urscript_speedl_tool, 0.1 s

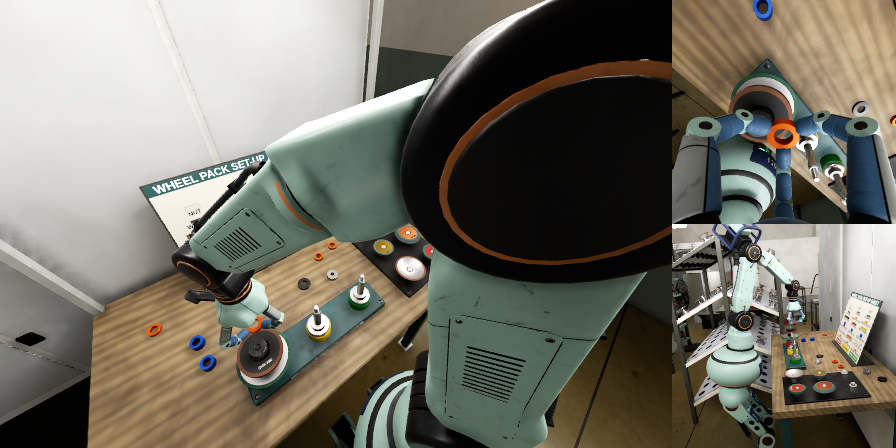R -178 502 202, -2 100 0, 55 1 83, 30, tips 0 -24 132, 19 11 132, -21 11 132. Base. Head -36 44. Camera 1536, 0 69 72, 100 0 0

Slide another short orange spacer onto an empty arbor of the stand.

speedl(in_tool([-0.136, 0.192, -0.057, 0.03, 0.01, -0.03]), a=5)
rq_move(227)
set_thumb([0.000, 0.000, 0.000])
set_index([0.000, 0.000, 0.000])
set_middle([0.000, 0.000, 0.000])
set_base([0.000, 0.000, 0.00])
set_head([0.00, 0.00])
